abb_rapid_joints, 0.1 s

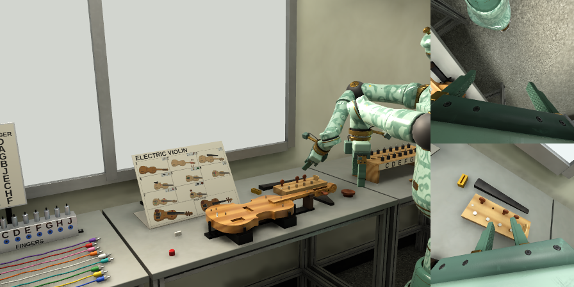R joints 102 41 -129 106 -164 96 61, 523 -338 142, 45 -53 -72, -27 -85 46, 34. L joints 101 55 -91 125 131 -111 106, 380 220 270, 0 0 -100, 0 100 0, 110. Torso joints 371. Base. Camera 576 1511 684, 19 -95 -23, -98 -19 -3
T_ROB_R: MoveAbsJ [101.8,40.7,-129.3,106.0,-164.1,96.1,61.1], vmax, fine, tool0;
T_ROB_R: g_MoveTo 34.3;
T_ROB_L: MoveAbsJ [101.0,55.3,-90.9,125.5,130.8,-111.1,106.3], vmax, fine, tool0;
T_ROB_L: g_MoveTo 110.0;
Set_torso [370.9];
Set_base [0.0,0.0,0.0];

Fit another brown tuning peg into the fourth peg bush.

T_ROB_R: MoveAbsJ [99.9,42.7,-128.9,102.2,-164.3,91.8,76.7], vmax, fine, tool0;
T_ROB_L: MoveAbsJ [101.0,55.3,-90.9,125.4,130.8,-111.1,106.3], vmax, fine, tool0;
